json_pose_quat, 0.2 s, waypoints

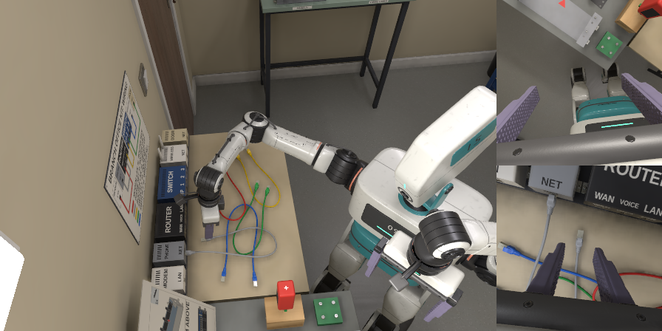R 450 -457 979, 12 -8 -99, -59 -80 0, 44. L 361 90 1260, 0 0 -100, 0 -100 0, 128. Base. Camera 764 76 2075, -42 -44 -79, -69 73 -4
{"right": {"position": [0.450, -0.457, 0.979], "rotation": [0.020, 0.948, -0.312, 0.068], "gripper": 0.044}, "left": {"position": [0.361, 0.090, 1.260], "rotation": [0.000, 1.000, 0.000, 0.000], "gripper": 0.128}, "base": [0.000, 0.000, 0.000]}

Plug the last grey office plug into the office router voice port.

{"right": {"position": [0.451, -0.458, 0.954], "rotation": [0.020, 0.947, -0.312, 0.069], "gripper": 0.030}, "left": {"position": [0.361, 0.091, 1.260]}}
